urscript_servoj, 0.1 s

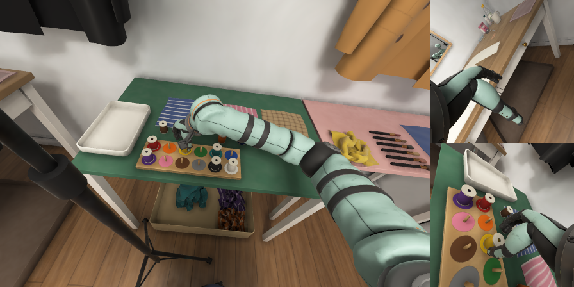R joints 71 46 -46 104 72 -89 67, 605 -92 58, 0 0 -100, 92 38 0, 48, tips 13 9 105, 17 70 105, 3 70 105. L joints 68 132 -66 124 90 -61 93, 432 529 167, 0 -1 -100, -71 -70 0, 81, tips 13 10 103, 18 -89 104, 3 -89 105. Torso joints 111. Base. Head -20 32. Camera 241 -29 485, 59 -29 -75, -32 -94 11
servoj([1.2325, 0.8043, -0.7948, 1.8129, 1.2517, -1.5600, 1.1755]) # right
rq_move(103) # right
set_thumb([0.013, 0.009, 0.105]) # right
set_index([0.017, 0.070, 0.105]) # right
set_middle([0.003, 0.070, 0.105]) # right
servoj([1.1940, 2.2951, -1.1443, 2.1556, 1.5795, -1.0573, 1.6173]) # left
rq_move(0) # left
set_thumb([0.013, 0.010, 0.103]) # left
set_index([0.018, -0.089, 0.104]) # left
set_middle([0.003, -0.089, 0.105]) # left
set_torso([0.111])
set_base([0.000, 0.000, 0.0000])
set_head([-0.3475, 0.5585])

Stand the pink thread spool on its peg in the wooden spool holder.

servoj([1.2541, 0.8124, -0.7890, 1.8210, 1.2843, -1.5862, 1.1897]) # right
rq_move(102) # right
set_thumb([0.012, 0.008, 0.105]) # right
set_base([0.000, 0.000, 0.0003])
set_head([-0.3464, 0.5604])
